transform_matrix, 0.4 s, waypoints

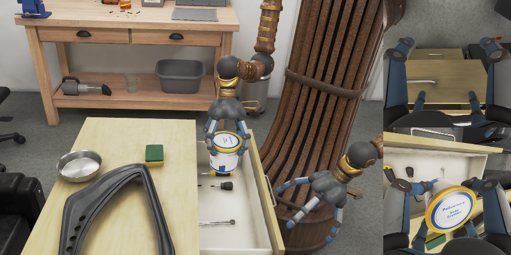R 640 -37 284, 30 27 -92, 96 -8 28, 103, tips 0 -59 178, 60 -1 179, 0 64 178, -62 -1 179. L 578 267 131, 28 -32 -91, 11 95 -30, 195, tips 0 110 179, 110 0 179, 0 -110 179, -110 0 179. Camera 1451 483 996, -64 -54 -55, -66 75 3
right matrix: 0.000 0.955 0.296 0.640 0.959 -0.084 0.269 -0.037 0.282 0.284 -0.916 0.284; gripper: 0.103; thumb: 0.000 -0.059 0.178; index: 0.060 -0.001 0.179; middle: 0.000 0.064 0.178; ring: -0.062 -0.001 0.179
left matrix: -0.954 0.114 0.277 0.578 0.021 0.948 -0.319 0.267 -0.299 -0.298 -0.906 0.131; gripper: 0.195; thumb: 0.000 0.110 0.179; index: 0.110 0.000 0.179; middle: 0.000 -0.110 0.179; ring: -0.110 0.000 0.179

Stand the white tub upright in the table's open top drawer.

right matrix: -0.002 0.953 0.303 0.640 0.959 -0.084 0.269 -0.037 0.282 0.291 -0.914 0.125; gripper: 0.089; thumb: 0.000 -0.048 0.176; index: 0.046 0.000 0.176; middle: 0.001 0.051 0.176; ring: -0.046 0.000 0.176
